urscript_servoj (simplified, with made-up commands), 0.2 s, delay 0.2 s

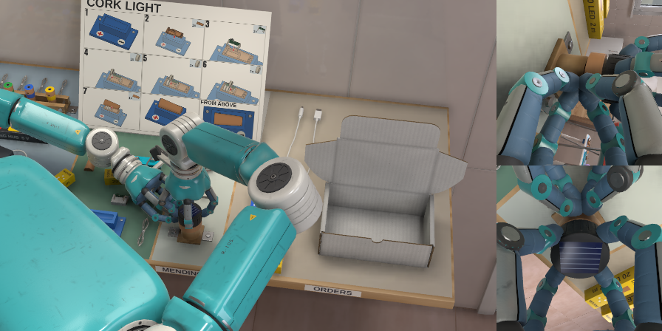R joints 110 15 -92 88 106 -71 133, 382 71 72, 1 1 -100, 73 -68 0, 39, tips 0 -26 122, 27 0 122, 0 26 122, -25 0 121. L joints 40 66 -62 120 -45 19 -33, 382 107 36, 15 -94 -31, 72 -11 68, 3, tips 0 8 121, 8 0 121, 0 -8 121, -7 0 121. Torso joints 359. Base. Camera -279 -766 1320, 48 49 -72, 72 -69 1
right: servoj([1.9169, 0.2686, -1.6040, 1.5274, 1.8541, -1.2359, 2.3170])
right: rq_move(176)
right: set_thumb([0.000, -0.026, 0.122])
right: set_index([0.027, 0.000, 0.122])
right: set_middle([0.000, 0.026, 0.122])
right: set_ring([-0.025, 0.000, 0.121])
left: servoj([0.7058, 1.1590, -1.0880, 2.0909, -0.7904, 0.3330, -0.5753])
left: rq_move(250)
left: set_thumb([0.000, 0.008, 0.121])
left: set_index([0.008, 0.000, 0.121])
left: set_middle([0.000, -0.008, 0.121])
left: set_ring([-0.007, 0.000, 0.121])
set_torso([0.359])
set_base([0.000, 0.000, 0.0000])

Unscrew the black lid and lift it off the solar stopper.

right: servoj([1.8780, 0.2727, -1.5622, 1.5324, 1.8070, -1.2741, 1.8953])
right: rq_move(206)
right: set_thumb([0.000, 0.005, 0.102])
right: set_index([-0.016, 0.000, 0.091])
right: set_middle([0.000, -0.016, 0.091])
right: set_ring([0.015, 0.000, 0.092])
left: servoj([0.7297, 1.1456, -1.1133, 2.0915, -0.8047, 0.3151, -0.5562])
left: rq_move(255)
left: set_thumb([0.000, -0.012, 0.107])
left: set_index([-0.020, 0.000, 0.099])
left: set_middle([0.000, 0.021, 0.097])
left: set_ring([0.022, 0.000, 0.097])
set_base([0.000, 0.000, 0.0004])
